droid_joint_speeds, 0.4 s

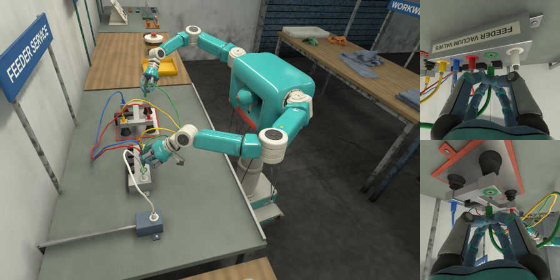R joints 85 79 -84 95 -55 36 103, 582 -280 138, 47 58 -67, -25 81 53, 0, tips 0 -4 118, 5 0 118, 0 9 121, -11 0 122. L joints 81 55 -74 79 -102 38 154, 694 209 109, 66 -36 -66, -8 84 -53, 0, tips 0 4 117, 5 0 117, 0 -10 121, -11 0 121. Torso joints 385. Base. Camera 778 909 782, -35 -69 -63, -91 40 7

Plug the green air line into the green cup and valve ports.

[-0.09, -0.04, 0.04, -0.08, 0.14, 0.07, -0.08, 1.00, 0.000, 0.000, 0.000, 0.000, 0.000, 0.000, 0.000, 0.000, 0.000, 0.000, 0.000, 0.000, -0.02, -0.07, 0.02, -0.15, 0.19, 0.05, -0.17, 1.00, 0.000, 0.000, 0.000, 0.000, 0.000, 0.000, 0.000, 0.000, 0.000, 0.000, 0.000, 0.000, 0.000, 0.000, 0.000, 0.000]
